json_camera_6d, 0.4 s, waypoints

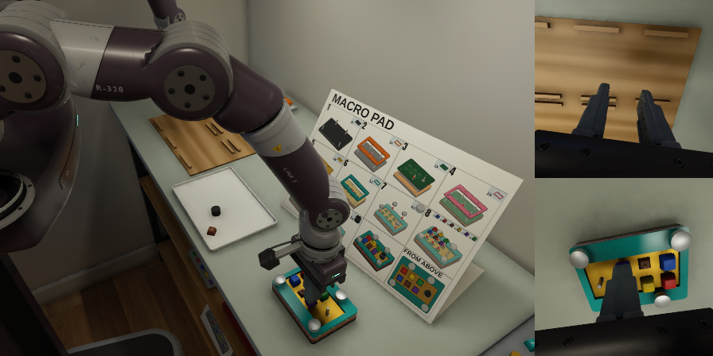R 82 210 744, -1 78 63, -51 -54 67, 0. L -251 -239 1201, 0 78 62, -41 -57 72, 36. Base. Camera 683, -1 -78 -63
{"right": {"position": [0.082, 0.210, 0.744], "rotation": [-0.862, 0.314, -0.399, -0.508, -0.542, 0.669], "gripper": 0.000}, "left": {"position": [-0.251, -0.239, 1.201], "rotation": [-0.913, 0.256, -0.319, -0.409, -0.566, 0.716], "gripper": 0.036}, "base": [0.000, 0.000, 0.000]}

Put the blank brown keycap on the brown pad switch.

{"right": {"position": [0.089, 0.192, 0.736], "rotation": [-0.862, 0.318, -0.396, -0.508, -0.541, 0.670], "gripper": 0.000}, "left": {"position": [-0.253, -0.240, 1.200], "rotation": [-0.912, 0.258, -0.318, -0.409, -0.565, 0.716], "gripper": 0.036}, "base": [0.000, 0.000, 0.000]}
